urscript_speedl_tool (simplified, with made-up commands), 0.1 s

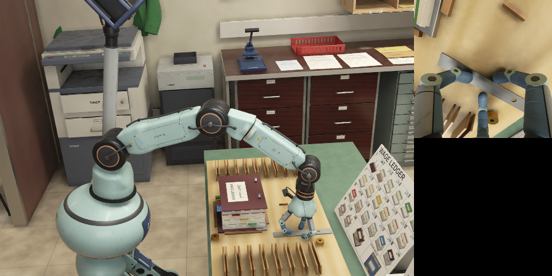R 255 1044 1374, -12 99 -1, 99 12 4, 40, tips 0 -28 133, 24 14 133, -24 14 133. Base. Camera 1058, -2 44 90, 100 5 0

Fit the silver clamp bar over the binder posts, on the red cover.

speedl(in_tool([0.000, 0.000, 0.000, 0.00, 0.00, 0.00]), a=5)
rq_move(201)
set_thumb([0.000, 0.015, 0.000])
set_index([-0.010, -0.010, 0.000])
set_middle([0.011, -0.005, 0.000])
set_base([0.000, 0.000, 0.00])
